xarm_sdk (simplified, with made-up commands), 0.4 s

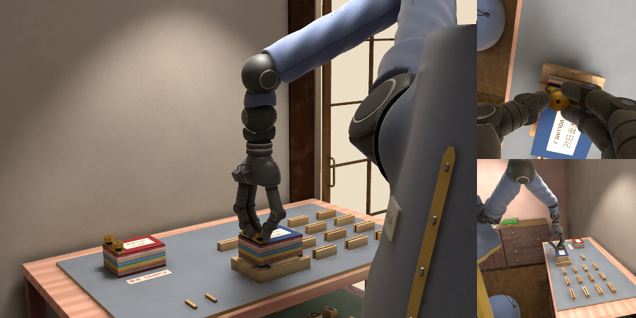R 241 -687 129, 1 0 -100, 64 -77 0, 11, tips 0 -19 176, 15 14 178, -15 16 178. Base. Camera 381 585 552, -7 -98 -20, -100 8 -2
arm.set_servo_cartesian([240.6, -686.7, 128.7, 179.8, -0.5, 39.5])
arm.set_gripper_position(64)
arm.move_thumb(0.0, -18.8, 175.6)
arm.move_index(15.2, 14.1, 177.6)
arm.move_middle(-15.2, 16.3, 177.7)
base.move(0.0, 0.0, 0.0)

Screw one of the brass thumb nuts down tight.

arm.set_servo_cartesian([241.0, -686.5, 129.4, 179.9, -0.3, 31.2])
arm.set_gripper_position(0)
arm.move_thumb(0.0, -2.3, 168.8)
arm.move_index(15.2, 0.4, 171.7)
arm.move_middle(-15.2, 1.2, 171.8)
